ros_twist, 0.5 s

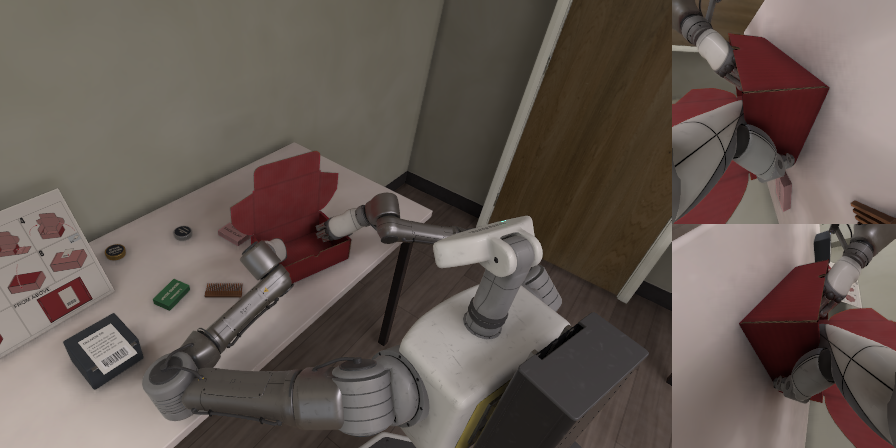R 686 -122 802, 69 -8 -72, 6 100 -5, 3, tips 17 42 133, 21 61 134, 7 62 134, -11 63 131. L 692 118 806, 74 13 -65, -9 99 11, 4, tips 17 -40 132, 24 -60 135, 6 -60 135, -11 -59 130. Base. Camera -199 573 1748, 61 -49 -62, -57 -82 9

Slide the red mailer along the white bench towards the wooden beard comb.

right_twist: {linear: {x: 0.000, y: 0.001, z: 0.000}, angular: {x: 0.00, y: 0.00, z: 0.00}}
right_gripper: {position: 0.000}
right_thumb: {thumb_x: 0.000, thumb_y: 0.000, thumb_z: 0.000}
right_index: {index_x: 0.000, index_y: 0.000, index_z: 0.000}
right_middle: {middle_x: 0.000, middle_y: 0.000, middle_z: 0.000}
right_ring: {ring_x: 0.000, ring_y: 0.000, ring_z: 0.000}
left_twist: {linear: {x: 0.000, y: 0.001, z: 0.000}, angular: {x: 0.00, y: 0.00, z: 0.00}}
left_gripper: {position: 0.000}
left_thumb: {thumb_x: 0.000, thumb_y: 0.000, thumb_z: 0.000}
left_index: {index_x: 0.000, index_y: 0.000, index_z: 0.000}
left_middle: {middle_x: 0.000, middle_y: 0.000, middle_z: 0.000}
left_ring: {ring_x: 0.000, ring_y: 0.000, ring_z: 0.000}
cmd_vel: {linear: {x: 0.048, y: 0.155}, angular: {z: -0.123}}
